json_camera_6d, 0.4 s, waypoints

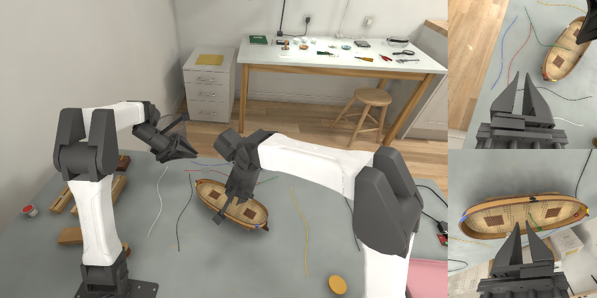R 32 156 675, -5 48 87, -93 -35 15, 14. L -99 16 765, 69 55 48, -6 69 -72, 14. Camera 651, 0 -74 -68
{"right": {"position": [0.032, 0.156, 0.675], "rotation": [-0.376, 0.802, -0.463, -0.925, -0.350, 0.145], "gripper": 0.014}, "left": {"position": [-0.099, 0.016, 0.765], "rotation": [0.723, -0.465, -0.510, -0.059, 0.695, -0.717], "gripper": 0.014}}

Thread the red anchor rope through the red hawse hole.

{"right": {"position": [0.031, 0.136, 0.658], "rotation": [-0.380, 0.805, -0.455, -0.923, -0.362, 0.132], "gripper": 0.014}, "left": {"position": [-0.099, 0.016, 0.765], "rotation": [0.723, -0.467, -0.509, -0.059, 0.693, -0.718], "gripper": 0.014}}
